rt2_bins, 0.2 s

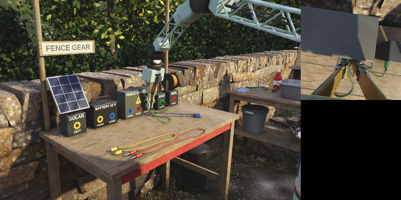R 1077 -230 69, 15 1 -99, 0 -100 -1, 14. Base. Camera -50 941 514, 67 -70 -25, -72 -69 1

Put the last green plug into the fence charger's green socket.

0 132 128 128 128 128 128 255 128 128 128
